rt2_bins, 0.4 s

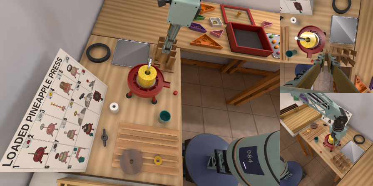R 642 -410 222, 1 -2 -100, -6 -100 1, 9. Base. Camera 746 74 680, -2 -45 -89, -99 -12 8

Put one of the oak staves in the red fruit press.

0 132 193 179 128 129 123 255 128 128 128
